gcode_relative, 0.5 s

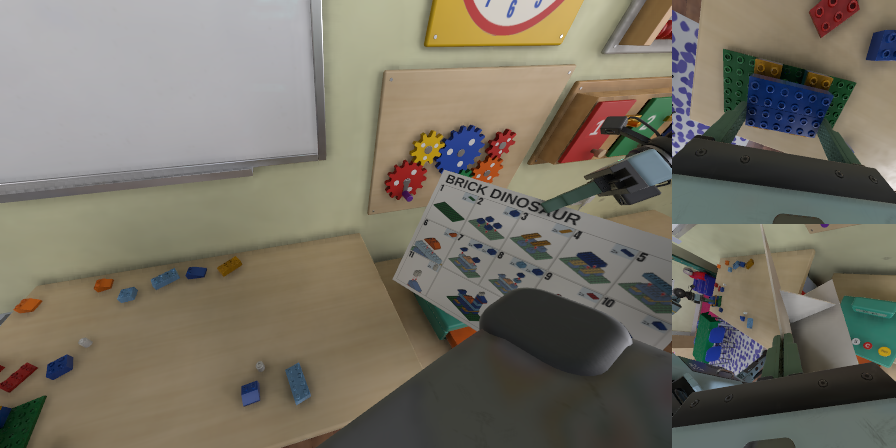R 288 -553 320, 43 59 -68, 32 -81 -50, 3. L 506 521 52, -1 0 -100, -4 -100 0, 94. Base. Camera 178 -41 565, 67 -36 -65, -47 -88 0

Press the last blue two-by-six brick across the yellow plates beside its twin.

T1 G91 G1 X0.0 Y0.0 Z0.0 A0.0 B0.0 C0.0 S0.0
T2 G91 G1 X0.8 Y0.0 Z1.0 A-0.3 B-0.1 C0.0 S107.5
